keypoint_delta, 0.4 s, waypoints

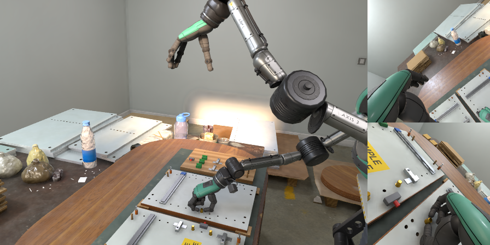R 82 679 891, -6 100 0, -100 -6 1, 6, tips 17 31 104, 18 62 106, 6 44 66, -10 41 59, -22 41 53. L 28 116 852, 0 100 0, 90 0 -44, 96, tips 15 12 123, 21 -106 124, 4 -106 125, -13 -107 122, -28 -104 102. Base. Camera 884, 1 33 94, 100 -2 0

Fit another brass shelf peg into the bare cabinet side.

R503461507503500500494499499t500499501i500502502m500500508r500499506l501498505 L500500500 B500500500
